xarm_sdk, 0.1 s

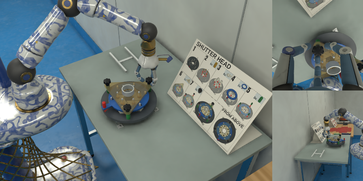R 587 -76 117, 0 0 -100, -77 -64 0, 43, tips 0 -29 147, 26 15 147, -25 15 146. Base. Camera 278 -1025 994, 18 70 -69, 96 -29 -4
arm.set_servo_cartesian([586.8, -76.5, 117.3, 179.9, -0.3, -50.4])
arm.set_gripper_position(255)
arm.move_thumb(0.0, -29.2, 146.6)
arm.move_index(25.7, 15.3, 146.7)
arm.move_middle(-25.0, 14.7, 146.4)
base.move(0.0, 0.0, 0.0)

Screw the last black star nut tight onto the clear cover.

arm.set_servo_cartesian([587.1, -77.2, 118.3, 180.0, -0.3, -22.2])
arm.set_gripper_position(278)
arm.move_thumb(0.0, -30.7, 146.8)
arm.move_index(27.1, 16.0, 146.6)
arm.move_middle(-27.0, 15.9, 146.5)
base.move(0.0, -0.1, 0.0)
